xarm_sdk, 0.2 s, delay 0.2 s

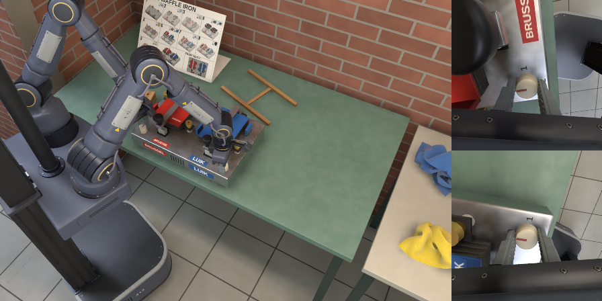R 440 -360 906, 0 0 -100, -84 -55 0, 32. L 326 -13 907, 0 0 -100, -100 -5 0, 32. Base. Camera -114 -1017 2096, 40 47 -79, 75 -67 -1
right.set_servo_cartesian([439.6, -360.5, 905.6, -179.9, -0.3, -56.8])
right.set_gripper_position(248)
left.set_servo_cartesian([326.1, -13.0, 906.6, -179.8, -0.3, -86.9])
left.set_gripper_position(248)
base.move(0.0, 0.0, 0.0)

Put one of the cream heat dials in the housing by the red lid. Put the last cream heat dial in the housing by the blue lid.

right.set_servo_cartesian([440.0, -360.9, 907.4, -179.9, -0.2, -56.8])
right.set_gripper_position(348)
left.set_servo_cartesian([326.4, -13.4, 908.9, -179.8, -0.2, -86.4])
left.set_gripper_position(348)
base.move(0.1, 0.2, 0.0)
